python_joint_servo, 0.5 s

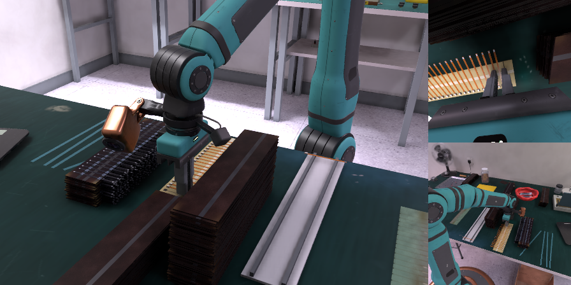R joints 23 -1 122 0 59 71, 547 -203 15, 0 0 -100, 100 -6 0, 10. Camera 1165 100 470, -82 -33 -47, -37 93 1
arm.servo_j([0.394, -0.022, 2.136, -0.003, 1.026, 1.240])
arm.gripper.move(0.010)

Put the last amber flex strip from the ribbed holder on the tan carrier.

arm.servo_j([0.396, -0.054, 2.136, -0.003, 1.057, 1.237])
